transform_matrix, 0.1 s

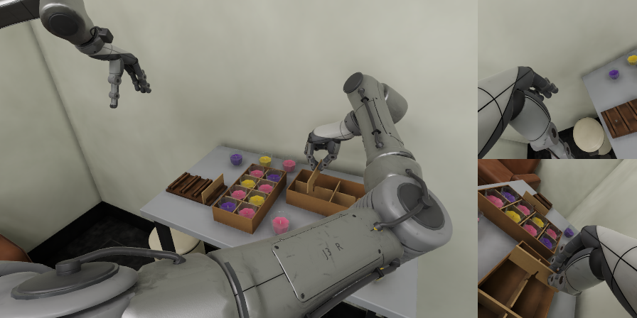R 742 -353 899, 9 10 -99, 14 98 12, 0, tips 17 44 134, 25 58 135, 7 57 135, -11 46 60. L 631 133 1114, 0 0 -100, -100 0 0, 104, tips 9 10 133, 25 -112 135, 6 -113 135, -11 -113 131. Base. Camera 46 -390 1339, 80 31 -52, 33 -94 -6
right matrix: -0.985 0.141 0.095 0.742 0.151 0.983 0.104 -0.353 -0.079 0.117 -0.990 0.899; gripper: 0.000; thumb: 0.017 0.044 0.134; index: 0.025 0.058 0.135; middle: 0.007 0.057 0.135; ring: -0.011 0.046 0.060
left matrix: 0.000 -1.000 -0.002 0.631 -1.000 0.000 0.002 0.133 -0.002 0.002 -1.000 1.114; gripper: 0.104; thumb: 0.009 0.010 0.133; index: 0.025 -0.112 0.135; middle: 0.006 -0.113 0.135; ring: -0.011 -0.113 0.131
base: 0.000 0.000 0.000

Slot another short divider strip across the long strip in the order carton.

right matrix: -0.985 0.141 0.096 0.741 0.151 0.983 0.103 -0.353 -0.080 0.116 -0.990 0.891; thumb: 0.015 0.062 0.127; index: 0.024 0.050 0.132; middle: 0.006 0.049 0.131
left matrix: -0.001 -1.000 -0.001 0.631 -1.000 0.001 0.001 0.133 -0.001 0.001 -1.000 1.114
